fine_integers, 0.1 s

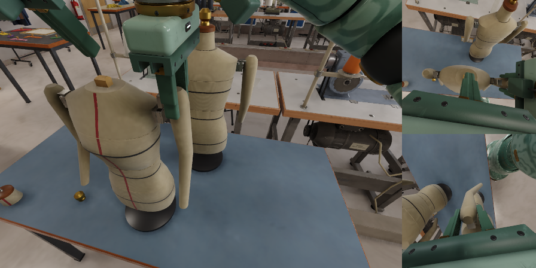R 438 28 411, 6 -1 -100, -96 28 -6, 35. L 473 151 486, 50 -19 -85, -36 -93 0, 0. Base. Head -2 41. Camera 195 -3 558, 75 -2 -66, -3 -100 0
43836,2754,41132,-18589,24814,-620,3486,47288,15136,48608,28723,-5356,8278,0,0,0,0,-300,7201

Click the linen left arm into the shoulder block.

44107,2960,40882,-18619,24797,-613,2558,47553,15043,47754,28725,-5340,8271,0,1,1,1,-307,7208
